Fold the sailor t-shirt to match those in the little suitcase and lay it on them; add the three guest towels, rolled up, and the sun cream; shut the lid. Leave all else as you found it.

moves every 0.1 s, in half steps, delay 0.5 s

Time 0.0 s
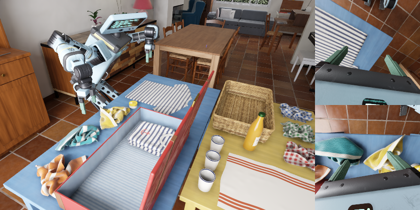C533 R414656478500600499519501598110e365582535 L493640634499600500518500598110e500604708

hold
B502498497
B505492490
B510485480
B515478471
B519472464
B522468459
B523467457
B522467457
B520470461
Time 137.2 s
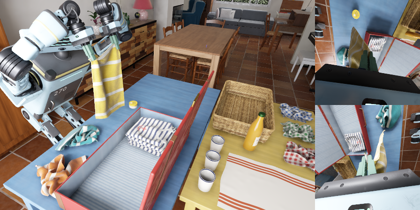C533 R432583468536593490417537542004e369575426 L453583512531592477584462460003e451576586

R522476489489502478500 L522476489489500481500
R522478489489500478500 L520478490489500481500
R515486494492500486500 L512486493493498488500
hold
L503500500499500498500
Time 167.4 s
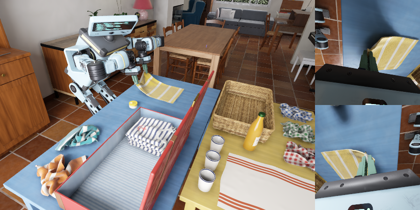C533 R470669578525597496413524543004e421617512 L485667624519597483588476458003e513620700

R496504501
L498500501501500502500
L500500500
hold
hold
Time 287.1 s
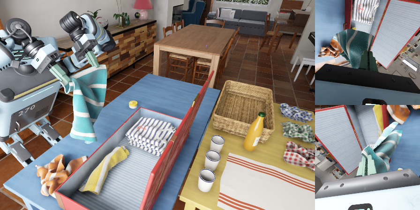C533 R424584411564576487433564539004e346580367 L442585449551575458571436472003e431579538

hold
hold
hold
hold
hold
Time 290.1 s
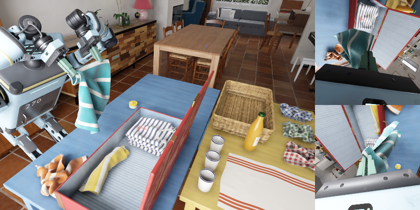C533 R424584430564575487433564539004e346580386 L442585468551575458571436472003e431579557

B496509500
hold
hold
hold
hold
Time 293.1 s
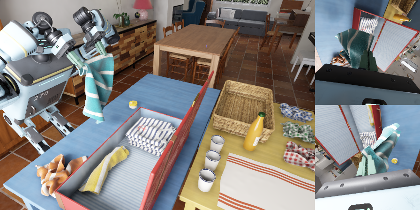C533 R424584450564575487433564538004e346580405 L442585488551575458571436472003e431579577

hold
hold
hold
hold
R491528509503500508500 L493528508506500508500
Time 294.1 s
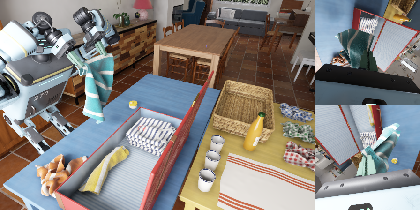C533 R424584450564575487433564538004e346580405 L442585488551575458571436472003e431579577

R482566516508500521500e509518496 L483566517514502519500e510522507
R481566514507500522500 L482568516513502518500e511524502
R481568514505498521500 L481568514513500518500
R481570514505498521500 L482568513515500517500
R481568514505500521500 L483568515513500515500
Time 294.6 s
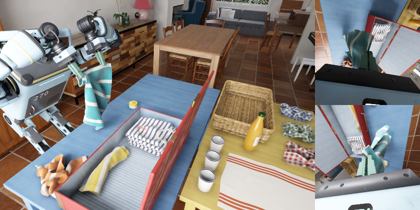C533 R419600455550586493423548542004e350586404 L438601493537586465581452465003e435586579

R482566513505500521500 L485568513513500515500
R492570506504500519500 L492570506512500516500
R504572495504500519500e515534497 L502572496512502516500e511532487
R509572491504498519500e514534499 L509572491513502515500e510528483
R509572491504498519500e517538500 L510572490513500515500
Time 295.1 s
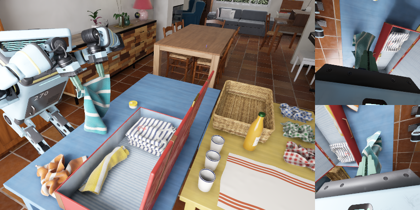C533 R414621459531595499415528544004e354594402 L432621497520595477587472459003e439595580

R510572493504500519500e518540501 L510570493513500515500
R511570492504500519500e517538503 L511570492512500513500
R518566487505500516500e515534504 L519566486511500512500
R526562481502500513500e519534506 L527562480510500510500
R531560478501500512500 L530560476509502509500
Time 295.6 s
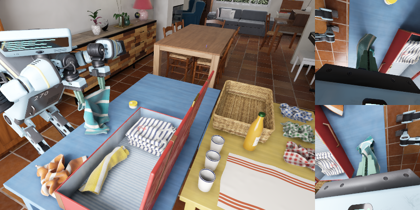C533 R413640459513599502411510544004e358604401 L432641497506599489590490457003e442604576

R531560478502500513500 L531560478509500509500
R532558479502498513500 L532560476509500509500
R533560478499498513500 L532560476509500509500
R535554477500500510500 L535552477506500508500
R540546476 L540546476504500505500e494518468
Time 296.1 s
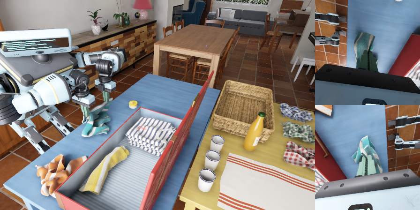C533 R419659456497600505410495544004e363614403 L437659493494600500590505456003e444615569

R541542475502500503500 L542542472502500503500
R540540476502500503500 L538538474
R525526484 L524526485501500502500
hold
hold
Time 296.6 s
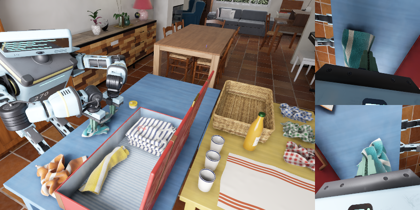C533 R427673450487599506411485543004e368621407 L445674488487599507589515457003e444622561

hold
hold
R500506500501500502510
R499508498501500502509
R498510497
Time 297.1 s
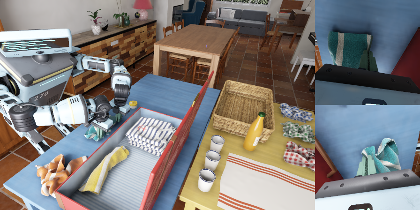C533 R435681445485599508411483543004e372626412 L453682483485598508589517457003e442625553

R496506495
R494506492
R491506484e493496490
R489506481
R491504484 L500502500
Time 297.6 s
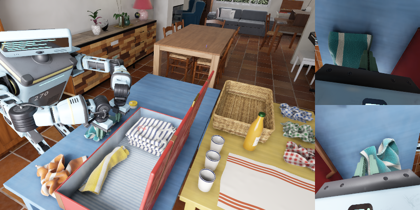C533 R434682445484598508411482543013e372626412 L453682483485599508589517457003e442625553

R495506489
R499502496
R500500500
hold
hold
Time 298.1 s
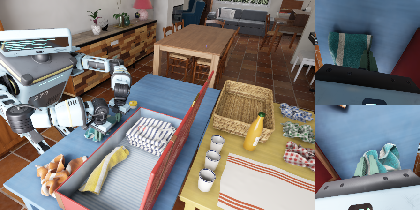C533 R433683442484598508411482543013e370626409 L453681483485599508589517457003e442625553

R500500500498500501493
R500498500497500500493
hold
hold
hold
hold
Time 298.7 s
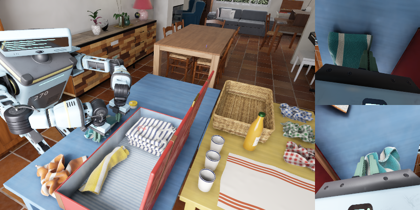C533 R432684441484598508412482543012e370626409 L453682483485599508589517457003e442625553

hold
R497472502500500497500 L497472502497500500500
R495442504501500494500 L492446503495500496500
R494426505500500493500 L489434505494500495500
R491428504500500493500e486460488 L489438505495500496500
R492430503500500493500e485458489 L492436506495500496500e501464522
R492430503500502490500 L491436504494500495500
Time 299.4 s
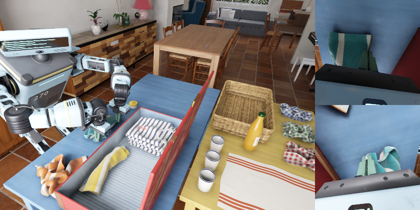C533 R432683441484599507411483543004e369626408 L453682483485599508589517457003e442625553

R489428505498502487500 L489432505491500491500
R488428507495500484500 L488430507489500488500
R489426508496500481500 L489426508487500485500
R489426508496500481500e475460489 L489426508487500485500e497458530
R490428507496500481500e476458490 L489428508488498484500e493456528
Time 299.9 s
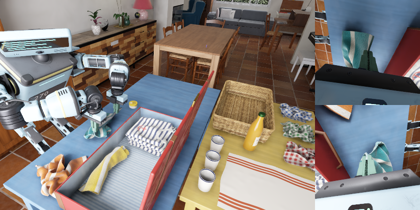C533 R430665442491599507411489543004e366617405 L451666484489599502589511456003e443617558

R489426505496500481500 L488426507488498484500e492458526
R488426507496500481500 L488426507487500485500
R489426505496502481500 L490426507487500485500
R496426505493502480500 L496424505487500482500
R503422500492500479500 L503422500486500478500
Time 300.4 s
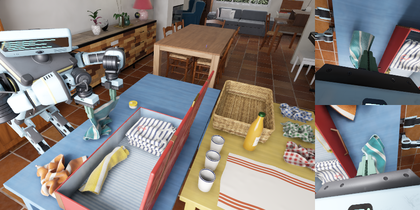C533 R427645444507600504410505544004e360607402 L448646486501600492590496456003e442607566

R506422501491500477500e483460507 L504422499486498478500
R506422498490502475500e481458509 L504422499486498478500e482458513
R507422500490502475500e484462509 L504422499488498477500
R506420501491500477500e484466509 L507420500488498477500
R504422499491500477500e485468511 L506422498486500478500
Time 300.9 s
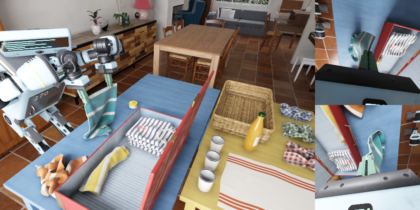C533 R425623446528596498414526544004e354596401 L445623488518596479587474459003e439595572

R506422498490502475500e487468512 L504422499485500476500
R507420500491502474500e487468512 L506420501486498478500
R504424502491500477500e487472512 L504424502487498479500
R503454500495500486500e491482509 L502452499492500486500
R502486499
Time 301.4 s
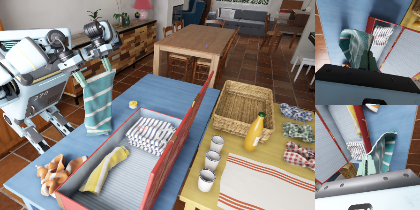C533 R426603446547588490422546542004e350587403 L446604488536588469581454464003e435586574

hold
hold
R500500500
hold
hold
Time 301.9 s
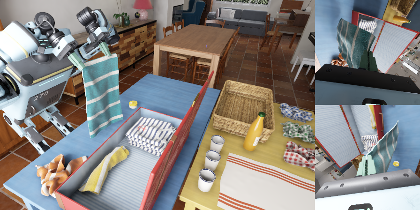C533 R427584446563576483433564538004e347580406 L447585488551576460571436470003e431579576

hold
hold
hold
hold
hold
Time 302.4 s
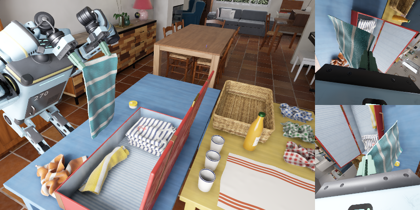C533 R427584445563576484433564538004e346580406 L447585488552576460571436470003e431579576

hold
hold
hold
hold
hold
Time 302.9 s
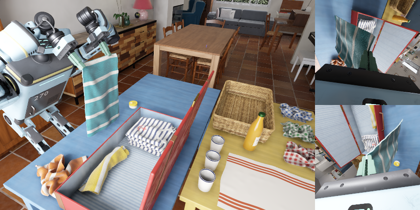C533 R427584445563576484433564538004e346580406 L447585488552576460571436470003e431579576

hold
hold
hold
hold
hold
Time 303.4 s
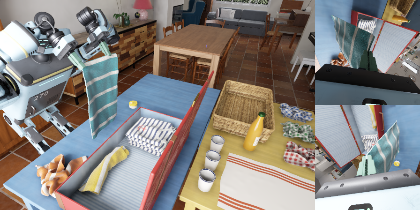C533 R427584445563576484433564538004e347580406 L447585488552576460571436470003e431579576

hold
hold
hold
hold
hold
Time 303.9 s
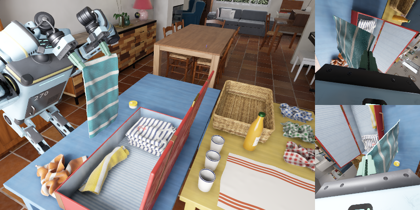C533 R427584445563576484433564538004e347580406 L447585488552576460571436470003e431579576

hold
hold
hold
hold
R477512512506498508500 L478512511503500510500
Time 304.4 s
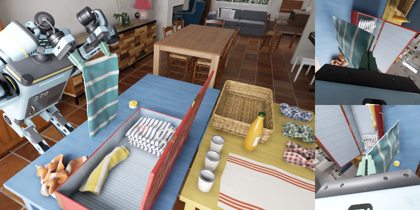C533 R427584445563576484433564538004e347580406 L447585488552576460571436470003e431579576

R454524521513496518500 L457524522507502522500
R446526524514496522500 L447528526509502526500
R450530524514498522500 L452532525510502525500
R472550513512498523500 L475552513512502523500
R497570500508498524500e513526491 L498572501514502522500
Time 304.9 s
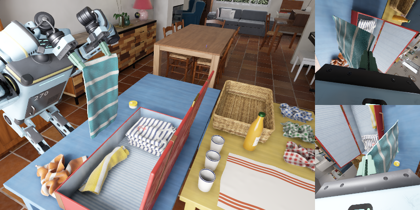C533 R427584445563576484433564538004e347580406 L447585488552576460571436470003e431579576

R512582493506500525500e519530491 L512582493515502521500
R509580496507500522500e520532493 L509580496514500519500
R488578507505500521500 L488578507515500517500e515530497
R466576515504500522500 L469576518515502517500e512526503
R457574519504498522500 L459574522515500517500e512526506
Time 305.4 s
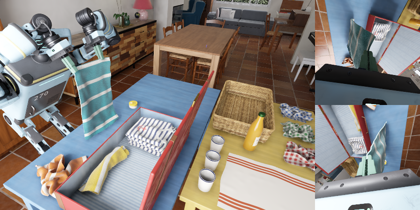C533 R415593451548588495422545542004e346583403 L436593493534588466582455465003e433582577

R458576521503498520500 L458576521515500517500e512530503
R460576519503500520500 L460576519515500514500
R465574516504500519500 L466574518515500514500
R488570504503500518500 L489570505512502513500
R516566491503500515500 L516566491509502513500
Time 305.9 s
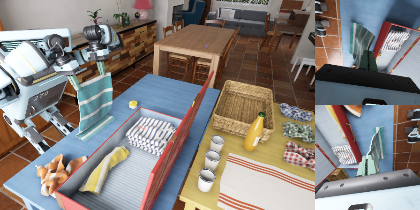C533 R413616452526597500413523544004e350592400 L433617494516597479588477459003e438593576

R531566488503500515500 L531566485508500511500
R533564484502500513500e521530505 L533562484507500510500e507530485
R531562485503500510500e519530506 L531562485509500509500
R529562486503500510500e519534506 L530562483509500509500
R533560484503500510500e521530509 L531560482506500508500
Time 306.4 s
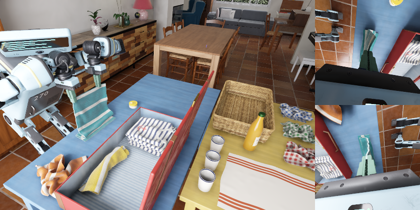C533 R406637455509600502410507544004e353602398 L426637498503600491590493456003e442603574

R534554482501500509500 L534554482505500506500
R534552485500500507500 L535552484506500505500
R534554485500500507500 L533554484506500505500
R534552482500498507500 L533552481506500505500
R534552482500500507500 L534552482506500505500
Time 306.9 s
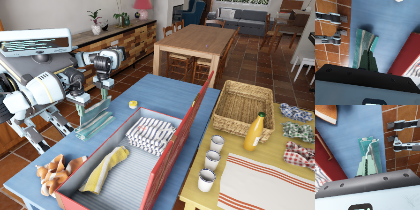C533 R413653452498600505410496544004e358610399 L434653494495600499590504456003e443610570

R537550483501500504500 L534550482504500505500
R537548483501500504500 L536546481502500503500
R539548482502500503500 L537548480502500503500
R535544484502500503500 L534546482502500503500
R522528489 L522528489
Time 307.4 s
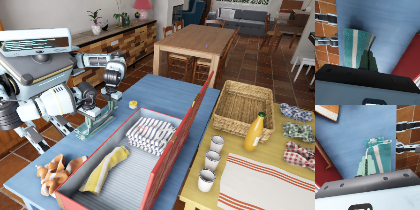C533 R423667447489599506411488543004e364618403 L444668489489599504589512457003e444618563

Re502496503
L500498500e500492500
hold
L500498500500500503500
hold
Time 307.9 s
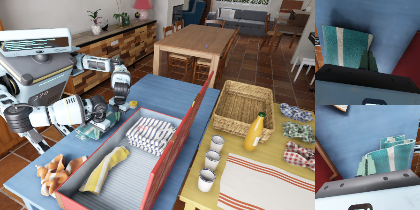C533 R433681442485599508411483543004e370625410 L453682484485599508589517457003e442626555

L500500500
R500498500500500500540 L500500500500500500540
R502500499500500500540 L500502500500502500540
R502498499500500500540 L502500499502502499540
R500486500500500500533 L503488500500500497533
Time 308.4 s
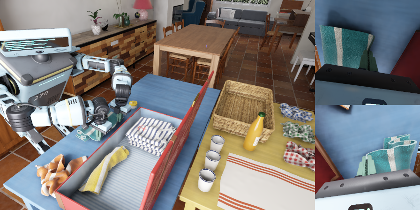C533 R434682442485599507411483543004e371625410 L454683484485599507589517457003e442625554

R500472500499500498500 L502472503498500497500
R498466501499500496500 L502466506498500497500
R498470501499498496500 L501468504498502497500
R498482501499486496500 L501478504498514497500
R498492501499472496500 L500492507496528498500
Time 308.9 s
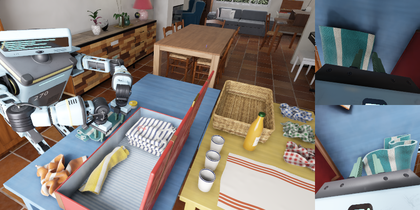C533 R434682442485599507411483543037e371625410 L454683484485598508588517457036e442626554

R498496501501466494500 L500498507496534498500
R498496501502466496500 L499498506496534498500
R498498501502466496500 L501496504494534499500e503496510
R500498503502466496500e495492496 L501498504494534499500
R500496503504466495500 L500498507496534498500
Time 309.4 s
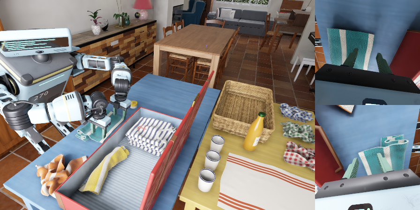C533 R434675442488599506409486539055e370621409 L455675485488599506587514452055e443622556

R498496504501466494500 L499496506496534498500
R498500504501466494500 L501498504496534498500
R500498503502466496500 L501496504494534499500
R498498501502466496500 L499496506494534499500
R498496501502466496500 L499496506496534498500
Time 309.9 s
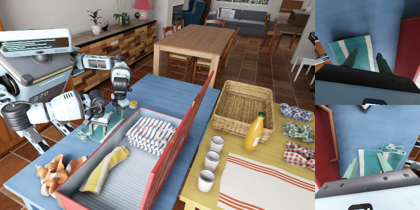C533 R433673442491600504401491505055e369620408 L455675487492600505565509425055e443621560

R500496503502466496500 L499498506496534498500e501492509
R498496504504466495500 L501498504496534498500
R498498504502466493500 L501496504494534499500
R500498503501466494500 L499496506494534499500
R500496503502466496500 L501496504496534498500
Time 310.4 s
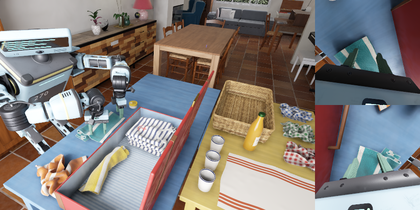C533 R433673443494600503403495476055e368621407 L455674488494600502540505409055e444622562

R498496504502466496500e498494497 L501498504496534498500
R498498501502468496500 L499498506496534498500
R498496501501466494500 L499498506494534499500
R498496504501466494500 L499496506494534499500
R498498504502466496500 L499496506496534498500
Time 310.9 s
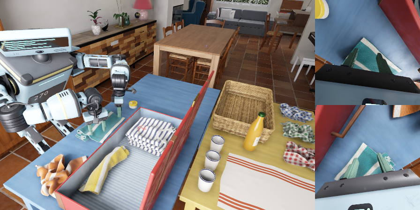C533 R433672444498600503418501443055e366622405 L455673490496600499505499400055e444621566

R500498503502466496500 L501498504496534498500e501496514
R500498503502468496500 L500500503496530498500
R504510499502480496500 L504510499497518500500
R508520497 L509518496
R508516497 L508516497
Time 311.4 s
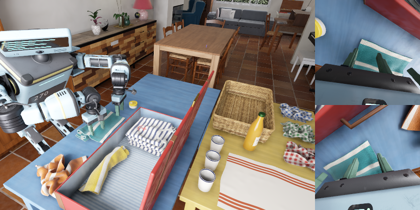C533 R432671445502600505440505420055e365622404 L455672491497600496473495404055e445622569

R504506499 L502506499500500500500
R500500500
hold
hold
hold
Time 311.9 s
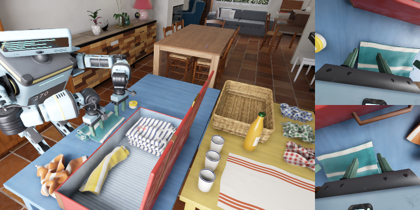C533 R433673445503600507457507410055e365624404 L456674491497600494456493410055e445624570

hold
L502500499
hold
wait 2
R516520495497500502500e512502513 L500520500502500499500
R530540490e521510522 L502538499
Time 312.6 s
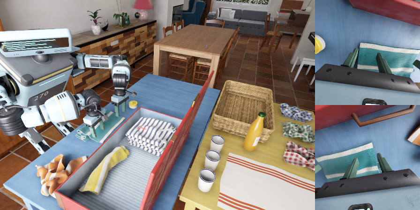C533 R433673445503600507456507410055e365624404 L456675491497600494456493410055e445624570

R522546493 L503542500503500500500
R506538498498500501500 L500536500
R500526500 L499526498
R500516500 L498518501
R500510500 L501510502
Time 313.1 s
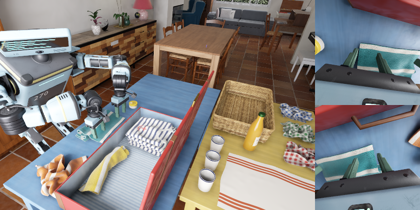C533 R436676444502600505456506410055e366624405 L456677491498600495456494410055e445624570

hold
hold
hold
L500500500
R500502500502502499500 L499504498499500498500
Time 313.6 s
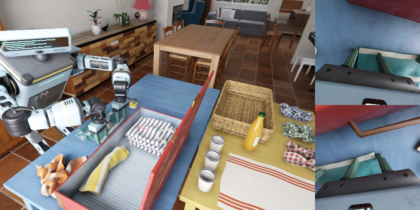C533 R438684443502600504456505410055e368628407 L456685491497600496456495410055e445628569

R498506501 L499506498
R498508501 L500506500
R500506500 L500506500
R500508500 L500508500
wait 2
R501508502500500500460 L499508498500500500490
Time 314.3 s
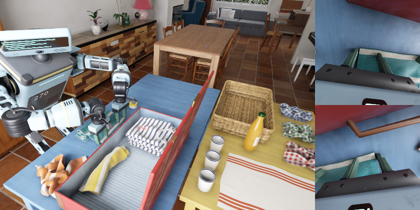C533 R437685444502600505456506411055e368629406 L456686491498600495456495410055e445629569

R504508505500500500460 L499508496500500500490
R503508508500498500490 L497506492501500502490
R502508506498500501490 L496508491501500502490
R503508508498500501490 L495508489500500500490
R505508514498500501490 L495506486500500500490
R504508509498500501490 L496508488503500500490
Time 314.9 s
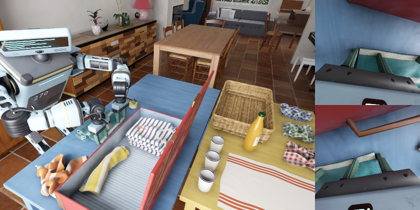C533 R438685444503600505456506411042e368629407 L456686491499600494456494410045e445629569

R505508511500500503490 L495508486503500500490
R505508511500500503490 L495508489500500500491
R505506511500500500493 L495508489500500500492
R503508508500500500494 L497508492500500500494
L498506494500500500494
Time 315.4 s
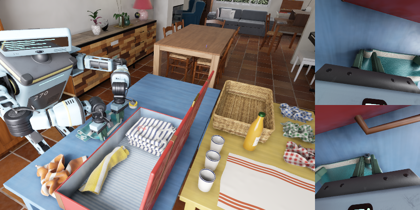C533 R439685447503600505456506411025e369629408 L455686488498600494456494410025e444629567

L499506498500500500495
L499508498501500502495
hold
R501508502498500501490
hold
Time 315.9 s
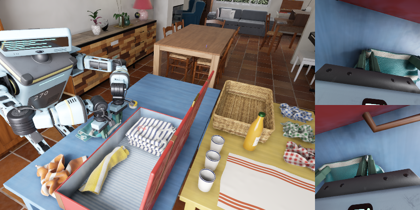C533 R440685449503600505456506411005e371629410 L454686485498600494456494410011e444629564

hold
hold
hold
hold
R498498501504498499500 L498498501497502502500
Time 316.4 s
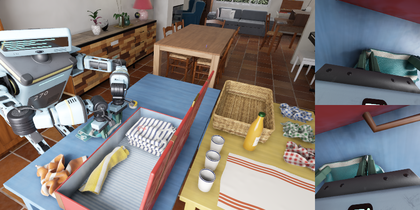C533 R440685449503600505456506411004e371629410 L454686485498600495456494410010e444629564

R497488502509498499500 L498488501494502505500
R497480502512498496500 L496480501491500504500
R494474502512500493500 L496474501489500505500
R492462503522500489500 L495460504478500511500
R489448505533500484500 L492448506467500516500
R488440507539500482500 L492440506464500519500
R488438507539500482500 L491438504463502520500
